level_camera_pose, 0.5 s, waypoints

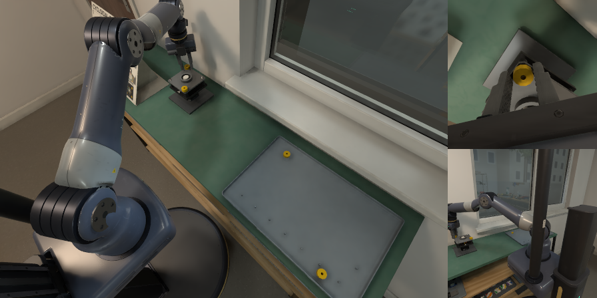R -201 570 764, 0 100 0, 99 0 13, 30. Base. Camera 691, -6 86 51, 100 7 0
R450642441500600500599500513030 B500500500

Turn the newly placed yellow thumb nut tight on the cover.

R450642441500600500593500537017
